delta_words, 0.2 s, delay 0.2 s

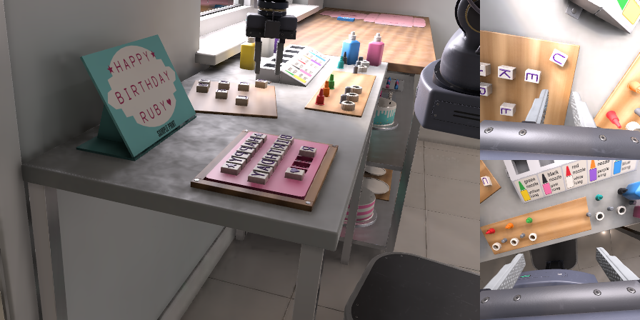R 327 52 1337, 0 100 0, 48 0 88, 110. L 80 257 1163, 0 100 -1, 100 0 2, 35. Camera 322, 2 39 92, 100 -6 0

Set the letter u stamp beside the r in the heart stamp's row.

R right 0 L left 6 down 19 away 53 tipaway 1 cw 22
